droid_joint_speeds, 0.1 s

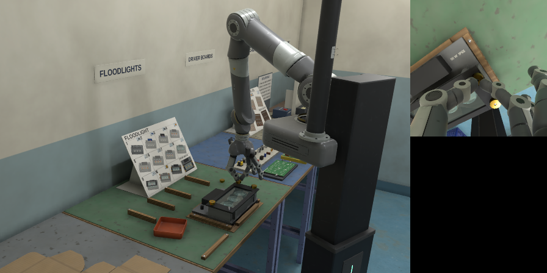R joints -14 54 -17 125 75 16 23, 446 -17 115, -1 -1 -100, -21 -98 1, 1, tips 0 -13 174, 30 96 176, 0 12 177, -30 94 176. Torso joints 989. Base. Camera -789 1114 830, 76 -57 -31, -59 -81 4

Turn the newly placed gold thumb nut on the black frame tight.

[-0.19, 0.05, -0.18, 0.06, 0.56, 0.15, 1.47, 1.00, 0.000, 0.000, 0.000, 0.000, 0.000, 0.000, 0.000, 0.000, 0.000, 0.000, 0.000, 0.000, 0.000, 0.000, 0.000, 0.00]
